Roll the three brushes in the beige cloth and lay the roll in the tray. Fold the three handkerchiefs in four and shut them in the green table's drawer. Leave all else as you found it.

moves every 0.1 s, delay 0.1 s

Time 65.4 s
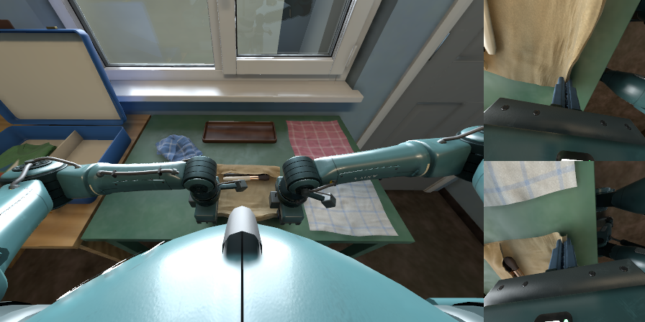C549 R530621305500600506498506400002e603550298 L481622305501600507499507400002e405569297 E500550

R500468517502500500500 L501468515
R500470519502500500500 L501469518502500500500
R500472522 L501471522502500500500
R500474524502500500500 L501473525
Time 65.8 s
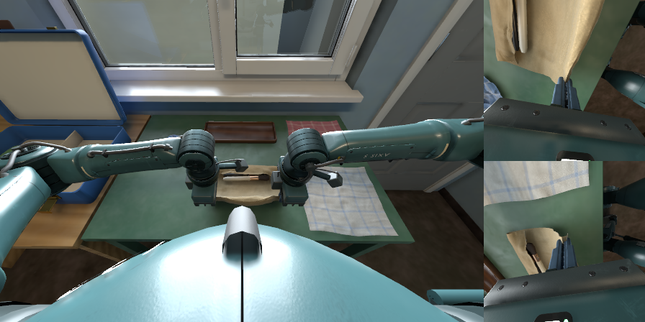C549 R531608313500600509498509400002e604543299 L482609313500600510498510400002e406563301 E500550

R500477527 L501476527
R500480529 L501479529
R500483531 L501482531
R500485533499500500500 L500485532
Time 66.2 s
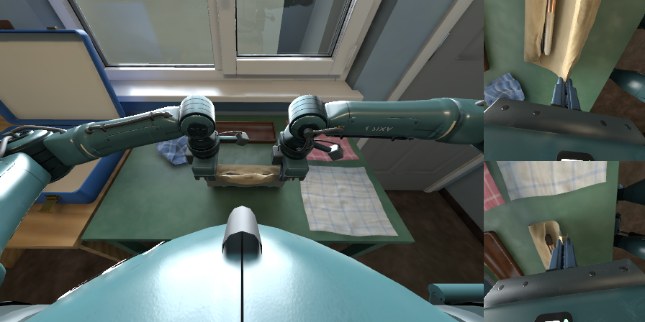C549 R531599325500599510498510401002e603539300 L482600325500600510498510400002e409557305 E500550

R500489534e491492507 L500488533500500500500
R500494535499500500500 L500494535499500500500
R500499536 L501498536499500499500
R500503535499500500500 L501502535499500499500
